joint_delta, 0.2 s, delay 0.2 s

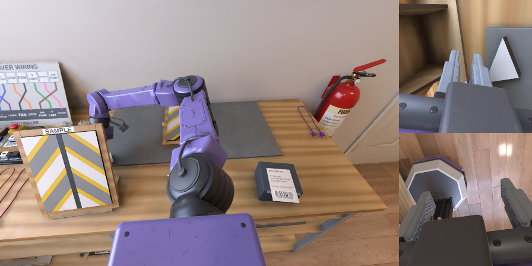R joints 170 -16 -18 130 40 -55 -19, 377 -312 146, 0 0 -100, 0 -100 0, 94. L joints 123 84 -109 85 73 -89 28, -290 506 58, -19 -58 -79, 25 75 -61, 19. Torso joints 633. Base. Head 86 45. Camera 56 81 592, 5 71 -71, 100 -7 0

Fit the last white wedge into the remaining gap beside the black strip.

L508509517491486523508500 B500500500
